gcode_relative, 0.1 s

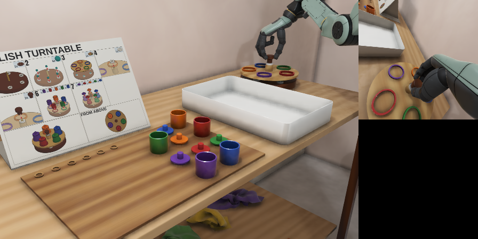R 671 -262 929, -2 1 -100, 75 66 -1, 25, tips 20 34 148, 31 77 149, 8 79 150, -14 49 72. Base. Camera -123 1044 1245, 67 -64 -38, -69 -72 -1

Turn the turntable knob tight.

G91 G1 X0.0 Y0.0 Z0.0 A-0.1 B0.2 C-8.8 S10.5
M100 (ring) 0.0 0.4 -1.0
